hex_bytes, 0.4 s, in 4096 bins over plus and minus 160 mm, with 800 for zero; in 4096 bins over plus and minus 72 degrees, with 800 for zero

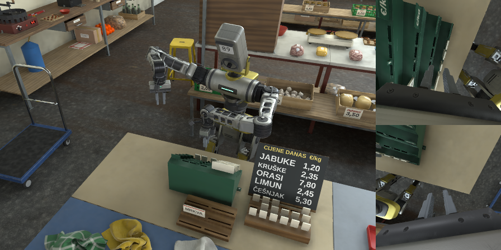R -151 862 1394, -1 100 0, -99 -1 -15, 24. L 96 1043 1255, -1 100 0, 35 1 94, 24. Base. Camera 1235, 0 59 81, 100 0 0

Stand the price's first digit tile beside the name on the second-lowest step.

800800800800800800C8531660974D800800800C85800800800
